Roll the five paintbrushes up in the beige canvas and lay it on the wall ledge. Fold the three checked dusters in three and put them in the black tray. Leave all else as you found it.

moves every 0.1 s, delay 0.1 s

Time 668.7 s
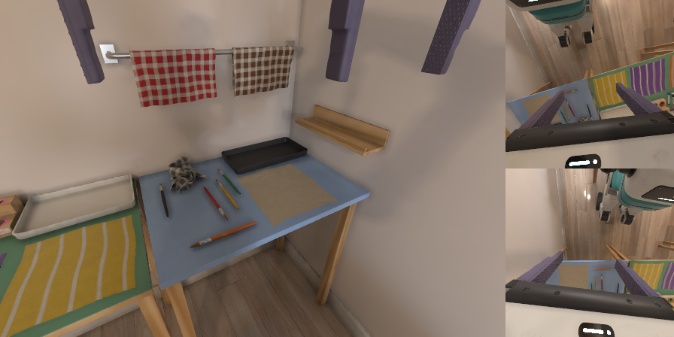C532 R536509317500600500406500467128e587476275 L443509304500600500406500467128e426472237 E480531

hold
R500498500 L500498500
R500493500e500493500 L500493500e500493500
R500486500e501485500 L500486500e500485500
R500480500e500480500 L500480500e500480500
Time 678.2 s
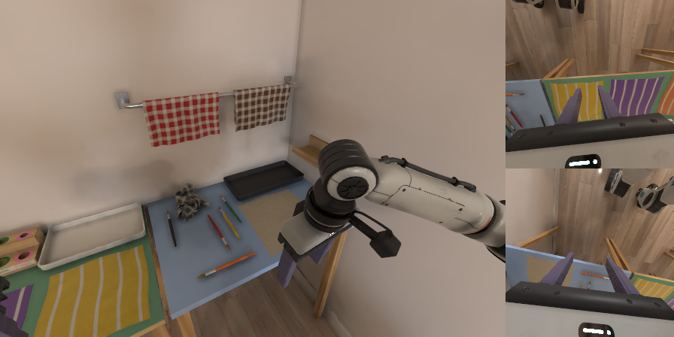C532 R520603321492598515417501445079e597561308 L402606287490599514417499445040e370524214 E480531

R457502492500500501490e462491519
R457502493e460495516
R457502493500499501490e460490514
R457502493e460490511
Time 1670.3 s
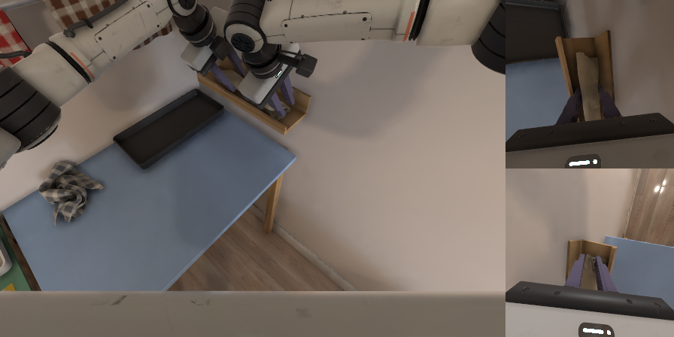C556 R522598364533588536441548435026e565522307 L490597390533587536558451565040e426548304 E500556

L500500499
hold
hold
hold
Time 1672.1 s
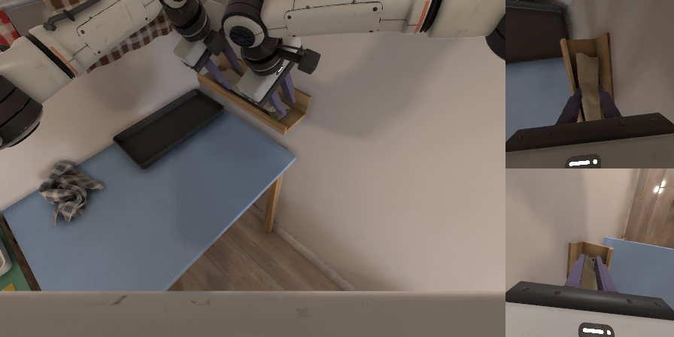C556 R521594361533588536441548436026e566519306 L488593388533587536558451565040e422546303 E500556

R498494494 L497494496
R497493493 L495493495
R496492490e500492498 L493492493
R494491487e498491498 L492492491
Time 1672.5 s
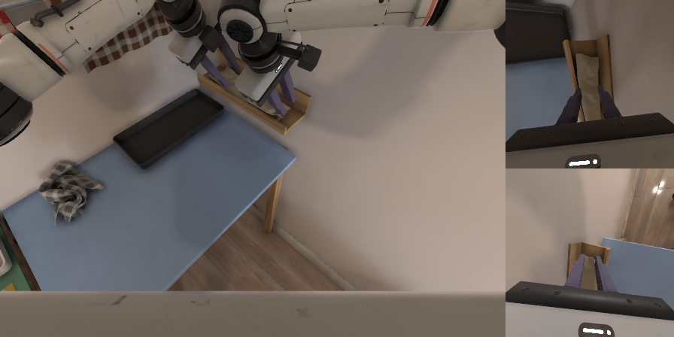C556 R520591358532588536441548435026e567518306 L486590386533587536558451565040e420545303 E500556

R493490485e498492498 L491491490
R492490484e498492498 L491491490
R493491486 L491491490
R493493488 L493493491
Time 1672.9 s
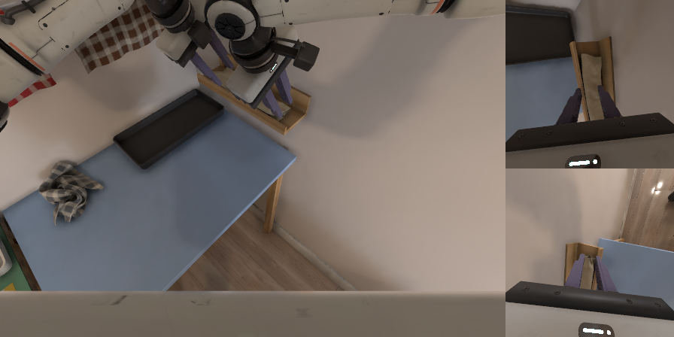C556 R518587351532587536441548436026e566514305 L482586382533587536558451565040e414545301 E500556

R495495491 L495495494
R498496495 L497497496
hold
R500500499
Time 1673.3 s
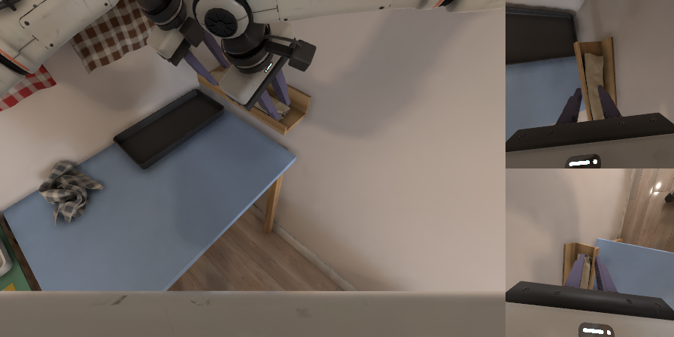C556 R516585348533588536441548436026e565512304 L480584379533587536558451565040e410544300 E500556

hold
L500500500
hold
R500499501501499499500 L499498499501499500500
R500497502501497498500 L498497497501497499500
R499493504502494496500 L497494494502494496500
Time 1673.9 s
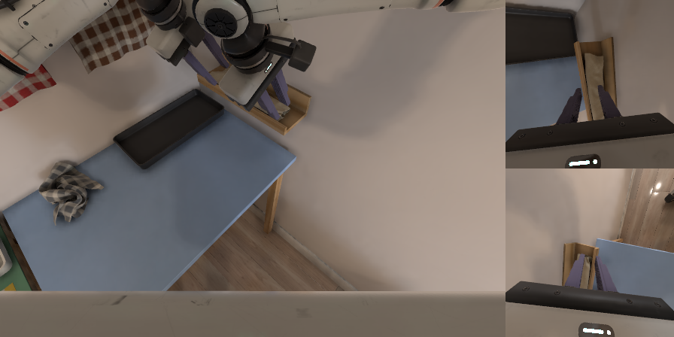C556 R516585348533587536441549435026e565512304 L480584379533587537558451565040e410544299 E500556

R499490505504492495503 L496491491504492495500
R499488506505490493500 L494488489506490494500
R500487508505489492500 L494487488506488493497
R499487508505488491500 L494487488506488493500
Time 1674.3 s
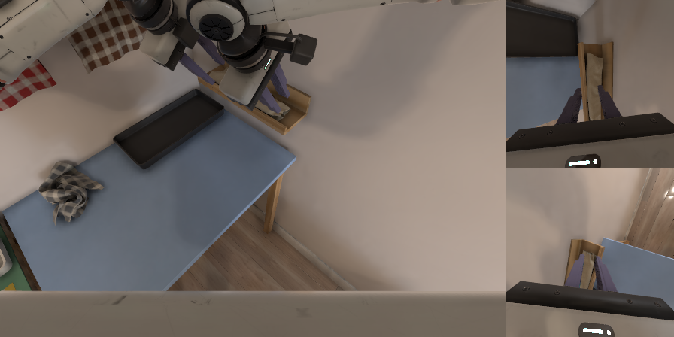C556 R516581350535582545453556432026e564510303 L478580375534582546546443568040e402546295 E500556

R499486508505488491500 L495487488506488493500
R500486508505489492500 L495487487505488493500
R500486508505489492503 L494487487505488493500
R500486508505488492500e500487494 L494487488506488493500
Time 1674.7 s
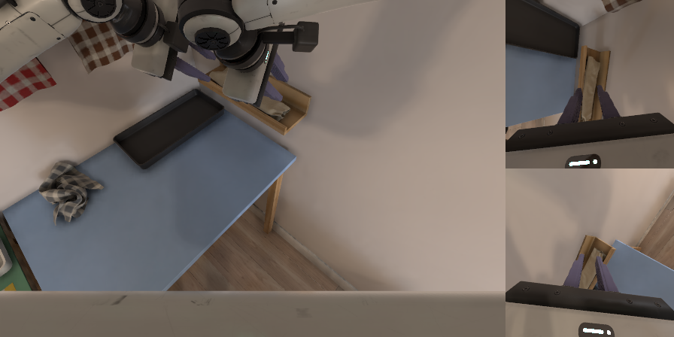C556 R515575354536574557474567430029e563506302 L476574370532573560526432569037e394547289 E500556

R499486508505488492500e500488494 L494487488506488493500
R499486507505489492500 L494486487506488493500
R500486508505489492500 L494487487506487493500
R500487508505488492500 L494487488506487493500
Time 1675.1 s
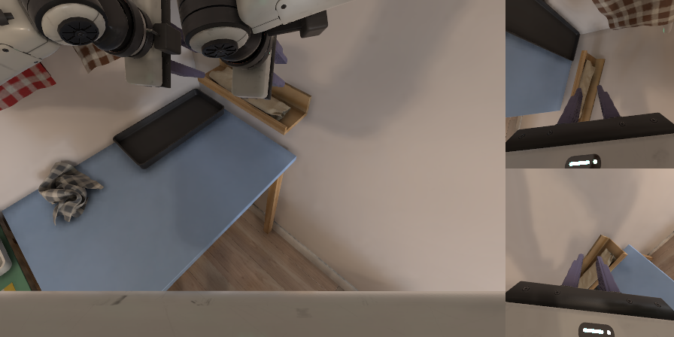C556 R515568357533565569495574433032e563501300 L473567364527564572505424565037e390549285 E500556

R499487508505488492503 L494487488506488493497e497500497
R499488507505490492500 L494488489505489494500
R500489506504492493500 L495490491504491495500
R500492504502494496500 L497494494503494496500
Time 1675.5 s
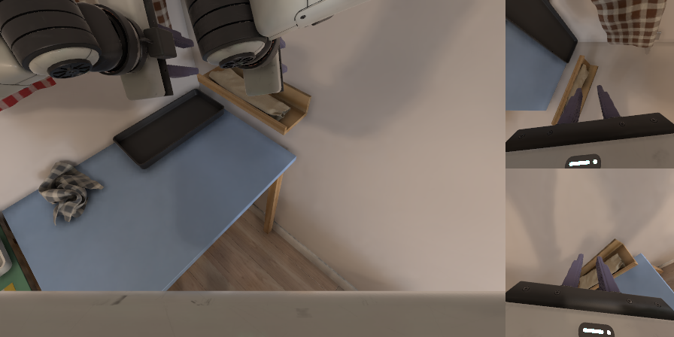C556 R515562360528555579516578440032e565498298 L470562359519554582486419557037e389550284 E500556

R500496503501496498500 L499496496502496498500
R500498501501498499500
L500500500
R500500500
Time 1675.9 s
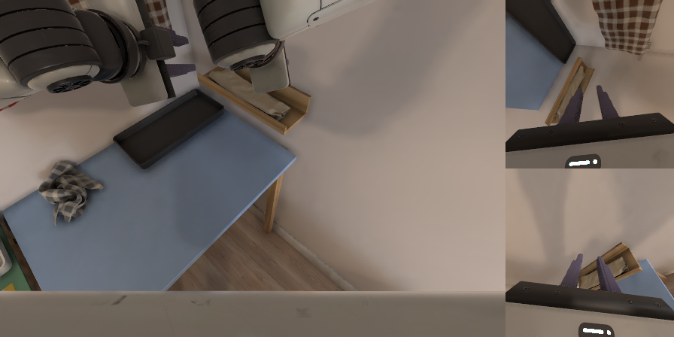C556 R515560362525552582523579443035e567496297 L469560357516550585479418553034e389550284 E500556

hold
B500500501
B500500508
B500500522
R499500500 L499500500 B500500538
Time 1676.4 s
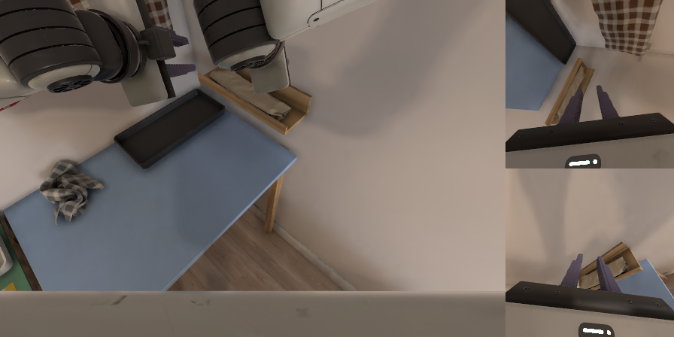C556 R514560362524552582523579443035e566496298 L469560356515551585479418553034e389550284 E500556

R498500500 L498500500500500499500 B500500551
L498500499 B500500560
R499500500 B500500566
L499500500500499500500 B500500569
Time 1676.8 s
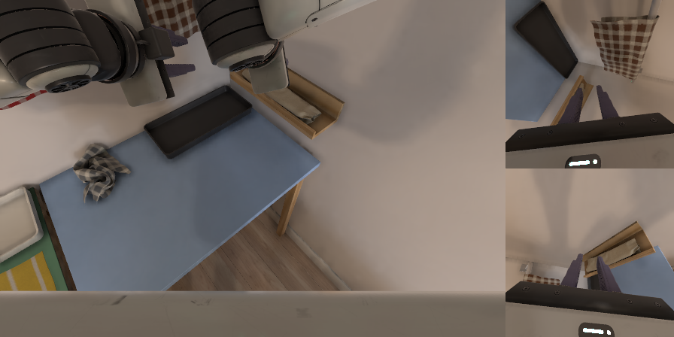C556 R506562357523552582524579443035e560498294 L461561351514551585477418553034e383552276 E500556

B500500568
B500500562
B500500553
B500500541
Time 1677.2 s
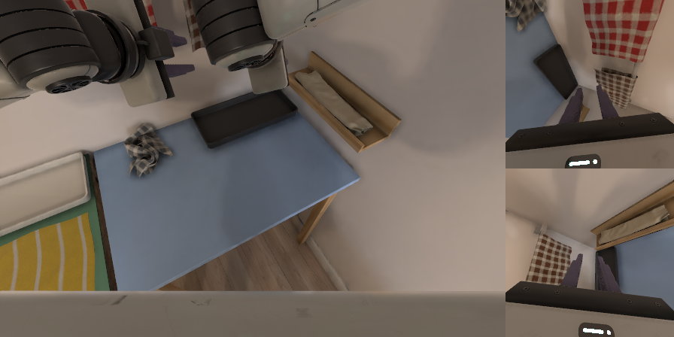C556 R510559360524552582524579443035e563495296 L465558354514551585477418553034e386549280 E500556

R501500500 L501500500 B500500527
L502500500 B500500511
R502500500
hold
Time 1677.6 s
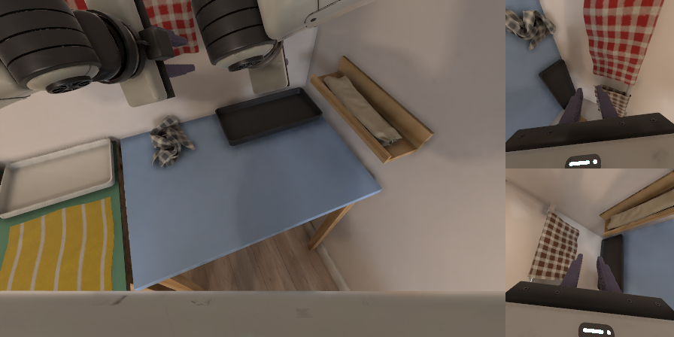C556 R514557359526552581522579443035e566493293 L469557354517551585479418553034e388547283 E500556

L501500500500501500500
L500500500
hold
hold
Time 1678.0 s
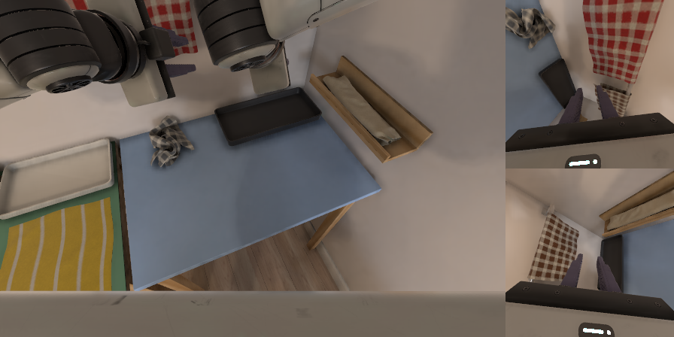C556 R515557359526552581522579443035e566493293 L469557354518551584479418553034e388547283 E500556

hold
R500503500 L500503500
R500508500e500508500 L500508500e500508500
R500514500e500515499 L500514500e500514500
R500519500e500519499 L500518500e500519500
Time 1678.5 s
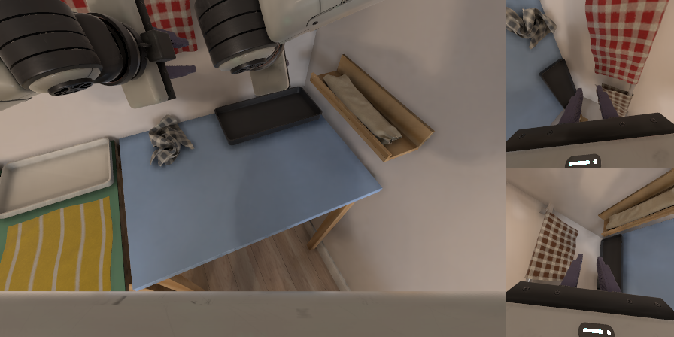C556 R515559359526552581522579443035e566494294 L470558354518551584479418553034e388548283 E500556

R500522500e500521501 L500522500e500522499
R500524500e499522502 L500524500e500522499
R500522500e499521501 L500522500e499520499
R500520500e500520500 L500520500e500520500
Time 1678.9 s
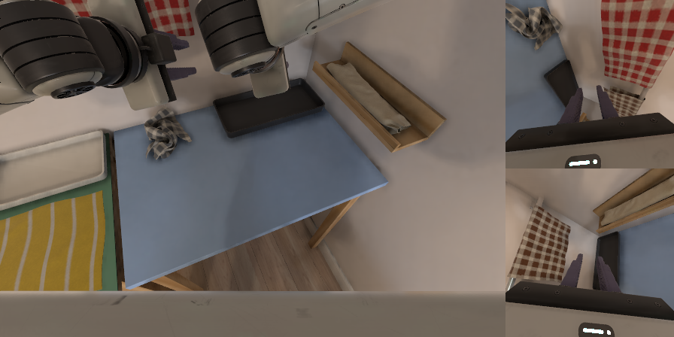C556 R514561358526552581522579443035e565496293 L469561353517551585479418553034e387550281 E500556

R500520500e500520500 L500520500e500520500
R500520500e500520500 L500520500e500520500
R500521500e500520500 L500521500e500520500
R500519500e500520500 L500519500e500520500
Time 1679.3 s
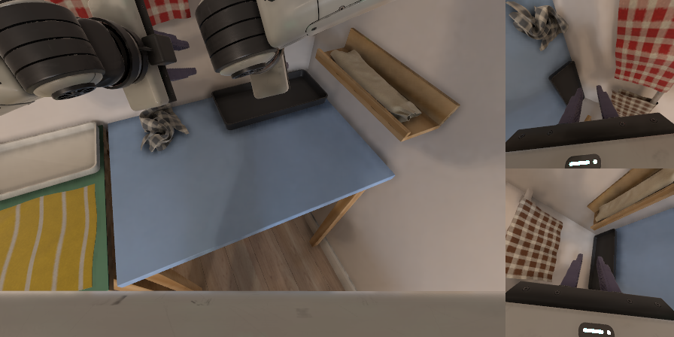C556 R515564357526552581522579443035e565498292 L469564352518551584479418553034e388552281 E500556

R500519500e500520500 L500519500e500519500
R500520500e500520500 L500520500e500520500
R500520500e500520500 L500520500e500520500
R500519500e500519500 L500519500e500519500
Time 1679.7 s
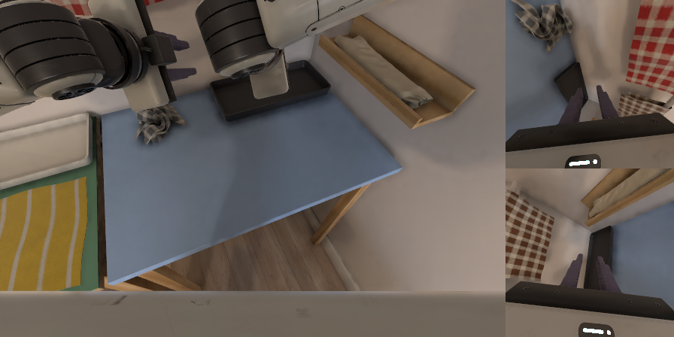C555 R513560361527552581522579443035e564495296 L468560356518551584479418553034e386549285 E500556

R500518500e500518500 L500518500e500518500
R500518500e500518500 L500518500e500518500
R500518500e500519500 L500519500e500519500
R500518500e500519499 L500518500e500519500
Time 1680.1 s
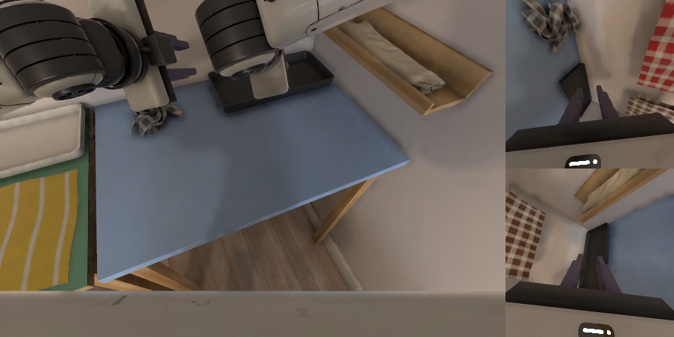C556 R516559361526552582523579443035e567493297 L471558356517551585479418553034e390547284 E500556

R500516500e501518499 L500516500e500518501
R500512500e501515498 L500512500e501515502
R500506500 L500506500
hold
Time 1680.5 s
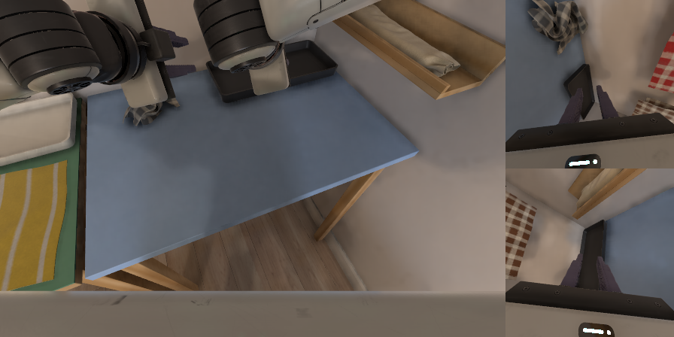C556 R515558359526552582523579443035e566495294 L470558354517551585479418553034e389549283 E500556

hold
hold
hold
hold
E500490
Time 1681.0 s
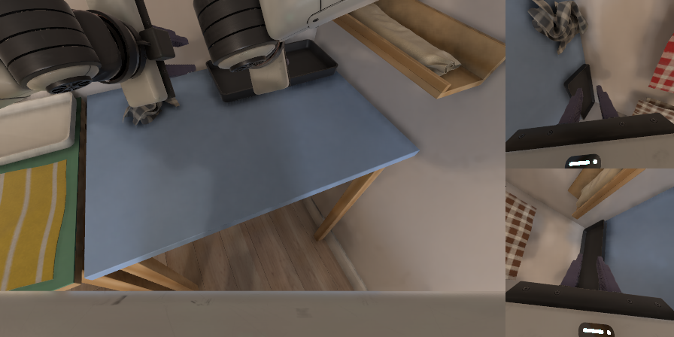C555 R516557357526552582523579443035e567493292 L470557352517551585479418553034e389547280 E500556

E500466
E500436
E500417
E500419
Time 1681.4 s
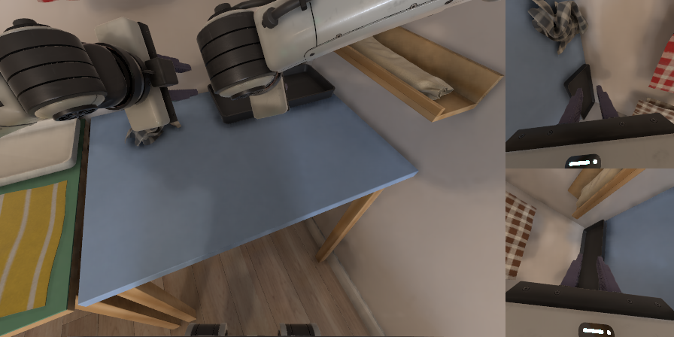C552 R514559358525552582523579443035e566495293 L469559352516551585478418553034e389550280 E500549

E500443
hold
hold
hold
